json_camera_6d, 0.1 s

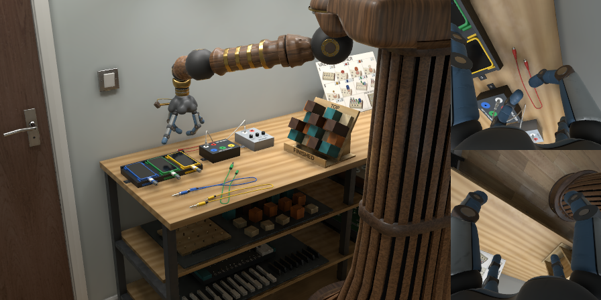R 890 -286 2313, 1 92 39, -93 16 -34, 195, tips 0 -110 179, 109 0 179, 0 109 179, -109 0 179. L -179 -69 2353, 1 93 38, -86 -18 48, 24, tips 0 22 163, 144 0 160, 0 -22 163, -144 0 160. Base. Camera 938, -1 -92 -39
{"right": {"position": [0.890, -0.286, 2.313], "rotation": [0.376, 0.360, -0.854, -0.927, 0.156, -0.342], "gripper": 0.195, "thumb": [0.000, -0.110, 0.179], "index": [0.109, 0.000, 0.179], "middle": [0.000, 0.109, 0.179], "ring": [-0.109, 0.000, 0.179]}, "left": {"position": [-0.179, -0.069, 2.353], "rotation": [-0.511, 0.332, -0.793, -0.859, -0.182, 0.478], "gripper": 0.024, "thumb": [0.000, 0.022, 0.163], "index": [0.144, 0.000, 0.160], "middle": [0.000, -0.022, 0.163], "ring": [-0.144, 0.000, 0.160]}, "base": [0.000, 0.000, 0.000]}

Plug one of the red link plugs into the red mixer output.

{"right": {"position": [0.890, -0.285, 2.313], "rotation": [0.376, 0.359, -0.854, -0.927, 0.155, -0.342], "gripper": 0.195, "thumb": [0.000, -0.110, 0.179], "index": [0.109, 0.000, 0.179], "middle": [0.000, 0.109, 0.179], "ring": [-0.109, 0.000, 0.179]}, "left": {"position": [-0.189, -0.048, 2.372], "rotation": [-0.626, 0.309, -0.716, -0.780, -0.243, 0.577], "gripper": 0.024, "thumb": [0.000, 0.021, 0.163], "index": [0.147, 0.000, 0.156], "middle": [0.000, -0.023, 0.163], "ring": [-0.146, 0.000, 0.158]}, "base": [0.000, 0.000, 0.000]}
